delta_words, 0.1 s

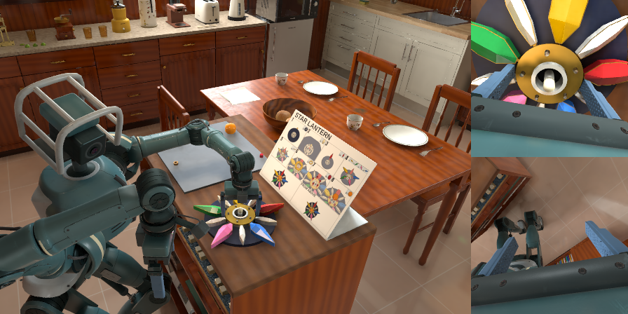R -133 632 530, 0 100 0, -1 0 -100, 110. L 39 873 978, 0 100 0, 100 0 7, 107. Base. Camera 911, 1 55 83, 100 -2 0

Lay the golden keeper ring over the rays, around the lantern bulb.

L right 0 open 3 B500500500
